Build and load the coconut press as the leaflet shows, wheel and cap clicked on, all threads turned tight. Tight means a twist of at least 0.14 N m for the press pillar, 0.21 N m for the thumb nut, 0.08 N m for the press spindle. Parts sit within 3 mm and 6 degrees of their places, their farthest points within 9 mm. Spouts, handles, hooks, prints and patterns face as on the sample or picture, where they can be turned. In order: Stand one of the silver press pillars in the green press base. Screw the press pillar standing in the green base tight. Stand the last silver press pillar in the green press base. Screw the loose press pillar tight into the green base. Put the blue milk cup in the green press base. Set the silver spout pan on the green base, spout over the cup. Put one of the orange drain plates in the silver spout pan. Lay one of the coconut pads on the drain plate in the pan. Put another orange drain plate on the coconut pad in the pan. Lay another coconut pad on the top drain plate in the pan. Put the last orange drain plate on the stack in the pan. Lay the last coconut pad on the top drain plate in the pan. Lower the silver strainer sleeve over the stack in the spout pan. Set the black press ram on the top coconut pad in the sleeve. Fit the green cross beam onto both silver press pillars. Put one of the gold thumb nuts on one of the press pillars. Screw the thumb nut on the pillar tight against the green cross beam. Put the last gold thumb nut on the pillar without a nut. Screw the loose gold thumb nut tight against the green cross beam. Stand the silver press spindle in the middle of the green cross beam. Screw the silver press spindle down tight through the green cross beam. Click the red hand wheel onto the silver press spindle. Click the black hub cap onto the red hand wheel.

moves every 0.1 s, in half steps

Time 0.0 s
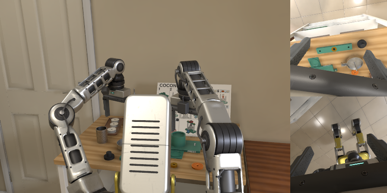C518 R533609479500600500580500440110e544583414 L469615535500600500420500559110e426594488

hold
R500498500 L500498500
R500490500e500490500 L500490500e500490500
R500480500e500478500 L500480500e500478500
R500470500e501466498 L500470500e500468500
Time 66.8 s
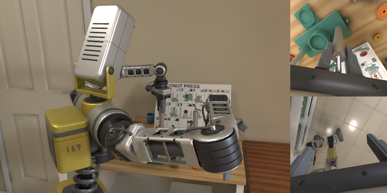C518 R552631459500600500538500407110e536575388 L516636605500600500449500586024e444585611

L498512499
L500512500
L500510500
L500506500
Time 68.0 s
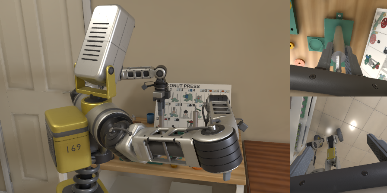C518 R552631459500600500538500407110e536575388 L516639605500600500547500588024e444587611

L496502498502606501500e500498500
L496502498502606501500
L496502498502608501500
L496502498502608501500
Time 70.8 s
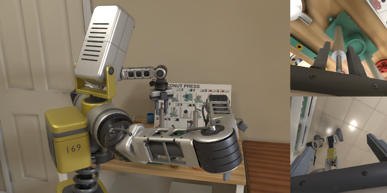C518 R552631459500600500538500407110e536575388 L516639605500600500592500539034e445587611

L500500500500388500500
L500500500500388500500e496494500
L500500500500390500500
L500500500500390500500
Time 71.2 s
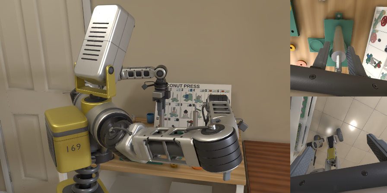C518 R552631459500600500538500407110e536575388 L516639605500600500533500594034e445586611

L500500500500390500500
L500500500500390500500e498492499
L500500500498390499500
L501498498498390499500
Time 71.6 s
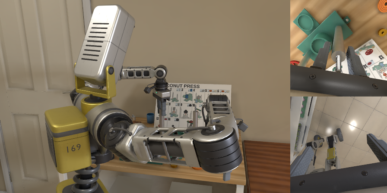C518 R552631459500600500538500407110e536575388 L516639605500600500452500588034e444586611

L500500500500388500500
L500502500500388500500
L500502500500390500500e498492499
L500500500500390500500
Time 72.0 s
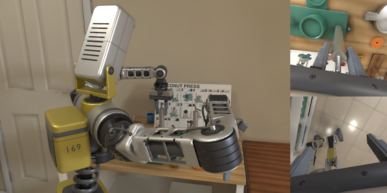C518 R552631459500600500538500407110e536575388 L516639605500600500403500523034e444586611

L500498500500390500500
L500500500500390500500
L499500502500388500500
L500500500500388500500e498492499
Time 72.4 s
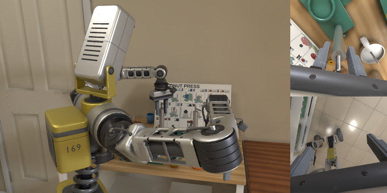C518 R552631459500600500538500407110e536575388 L516639605500600500418500443034e445586611

L500500500500390500500
L500500500500398500479
L500500500500434500500
L500500500500482500500
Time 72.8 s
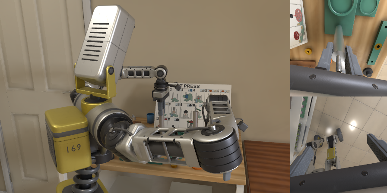C518 R552631459500600500538500407110e536575388 L516639605500600500464500407024e445585611

L500500500501542498500
L500500500500588500500e496496500
L500500500500608500500
L498500499500610500500
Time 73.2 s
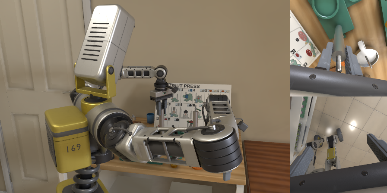C518 R552631459500600500538500407110e536575388 L516639605500600500415500447024e445585611

L500500500500610500500
L500500500500612500500
L500500500500612500500e496498500
L500500500500610500500
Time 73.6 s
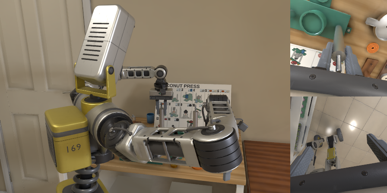C518 R552631459500600500538500407110e536575388 L516639605500600500404500527024e445585611

L500500500500610500500
L500500500500612500500
L500500500500612500500e500502500
L500498500500610500500
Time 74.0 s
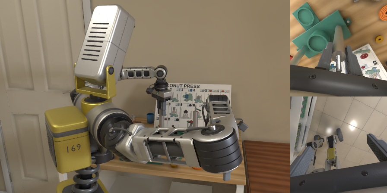C518 R552632459500600500538500407110e536575388 L516639605500600500456500590024e445586611

L500498500500610500500
L498498499500612500500e500498500
L498498499500612500500
L500498500500610500500
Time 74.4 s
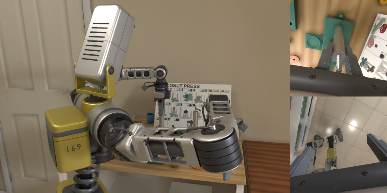C518 R552631459500600500538500407110e536575388 L516639605500600500537500593024e445587611

L500498500500610500500
L500498500500610500500e500500500
L500498500500612500500
L500498500500612500500
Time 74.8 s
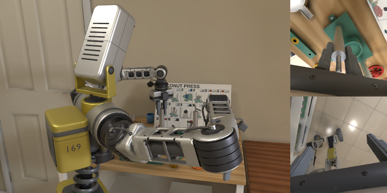C518 R552631459500600500538500407110e536575388 L516639605500600500594500535024e445587611

L498498499500610500500e496498500
L498498499500610500500
L500498500500612500500
L500498500500612500500
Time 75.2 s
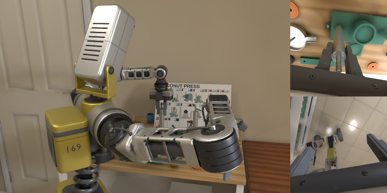C518 R552631459500600500538500407110e536575388 L516639605500600500589500454024e445588611

L500498500500610500500e496496500
L500498500500610500500
L500498500500612500500
L500498500500604500500
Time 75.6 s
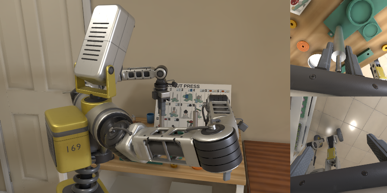C518 R552631459500600500538500407110e536575388 L516639605500600500526500403024e445588611

L500498500500564500500
L500498500500522500500
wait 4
L498496499
hold
hold
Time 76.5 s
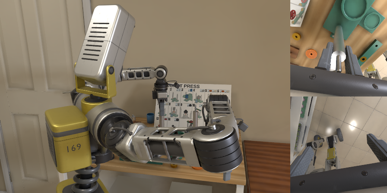C518 R552632459500600500538500407110e536575388 L516639605500600500508500400024e445588611

L500496500500500500510
L500498500500492500500
L498498499500452500500e498490499
L498502499500412500500
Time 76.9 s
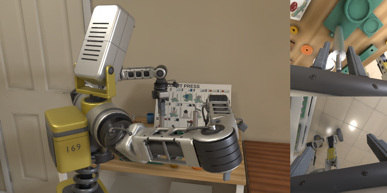C518 R552632459500600500538500407110e536575388 L516639605500600500532500405034e445588611

L500500500500394500500
L500500500500390500500
L500500500500390500500
L500502500500390500500e500498500
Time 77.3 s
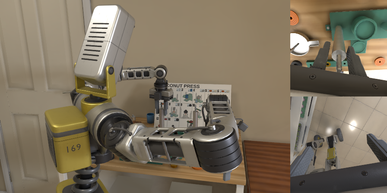C518 R552631459500600500538500407110e536575388 L516639605500600500591500459034e445588611

L500502500500390500500
L500500500500390500500
L500500500500388500500e498492499
L500500500500388500500
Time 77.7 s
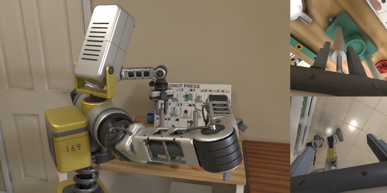C518 R552632459500600500538500407110e536575388 L516639605500600500592500540034e444587611

L500498500500390500500
L500500500498390499500
L500500500498390499500
L500500500500390500500e503494499
